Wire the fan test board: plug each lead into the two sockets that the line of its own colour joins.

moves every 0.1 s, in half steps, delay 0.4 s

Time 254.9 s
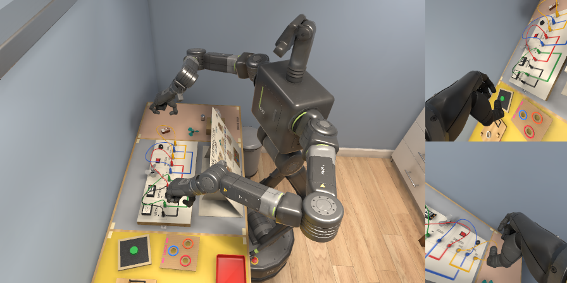C545 R455709502502600504400502506025t516520607i516575607m506543575r490540566l479539560e488680575 L479716394485598486586506450009t518470606i518436608m506456574r490460566l479461559e573659348

hold
hold
hold
hold
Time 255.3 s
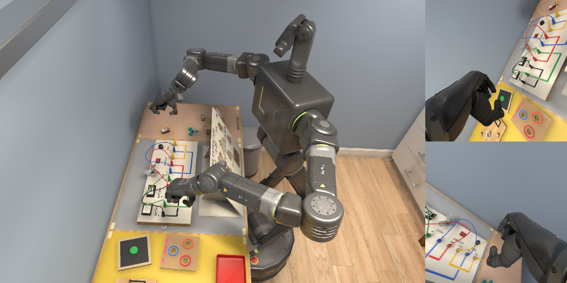C545 R455709502502600504400502506025t516520607i516575607m506543575r490540566l479539560e488680575 L479716394485598486586506450009t518470606i518436608m506456574r490460566l479461559e573659348

done
